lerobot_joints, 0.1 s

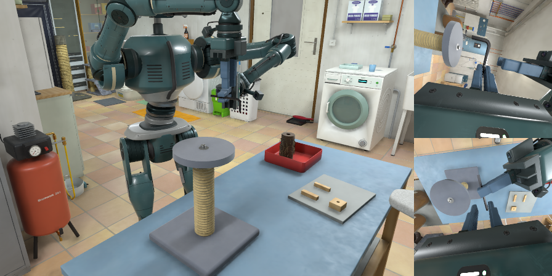R joints 129 -2 -125 55 -38 88 19, 520 4 424, 0 1 -100, -43 90 1, 24. L joints 104 43 -118 124 146 35 -142, 494 -1 380, 65 -76 1, -1 0 100, 6. Torso joints 461. Base. Camera 1215 -468 587, -81 46 -36, 50 86 -1
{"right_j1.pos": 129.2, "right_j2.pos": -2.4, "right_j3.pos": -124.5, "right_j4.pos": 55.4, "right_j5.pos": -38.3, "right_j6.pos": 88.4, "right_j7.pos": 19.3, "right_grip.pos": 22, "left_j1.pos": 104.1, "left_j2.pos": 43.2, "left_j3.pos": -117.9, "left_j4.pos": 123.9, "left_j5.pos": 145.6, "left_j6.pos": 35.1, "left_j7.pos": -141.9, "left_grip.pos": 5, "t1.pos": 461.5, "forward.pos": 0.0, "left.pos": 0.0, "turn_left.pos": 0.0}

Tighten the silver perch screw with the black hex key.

{"right_j1.pos": 127.3, "right_j2.pos": -2.0, "right_j3.pos": -124.9, "right_j4.pos": 58.8, "right_j5.pos": -39.5, "right_j6.pos": 84.2, "right_j7.pos": 20.6, "right_grip.pos": 22, "left_j1.pos": 104.1, "left_j2.pos": 43.3, "left_j3.pos": -117.9, "left_j4.pos": 123.9, "left_j5.pos": 145.5, "left_j6.pos": 35.1, "left_j7.pos": -141.9, "left_grip.pos": 0, "t1.pos": 461.5, "forward.pos": 0.0, "left.pos": -0.1, "turn_left.pos": 0.0}
